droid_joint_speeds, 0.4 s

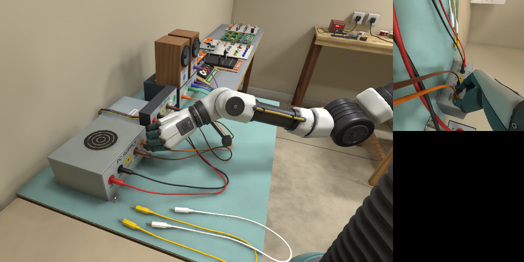R joints 36 7 70 31 -40 -92, 721 -274 55, 75 -37 -55, 48 87 7, 0, tips 13 35 124, 17 55 125, 7 45 63, -10 43 56, -22 42 51. Torso joints 338. Base. Camera 677 228 464, -13 -80 -59, -99 11 6

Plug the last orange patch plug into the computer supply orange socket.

[0.01, 0.00, 0.00, 0.00, 0.00, 0.00, 1.00, 0.000, 0.000, 0.000, 0.000, 0.000, 0.000, 0.000, 0.000, 0.000, 0.000, 0.000, 0.000, 0.000, 0.000, 0.000, 0.000, 0.000, 0.000, 0.000]
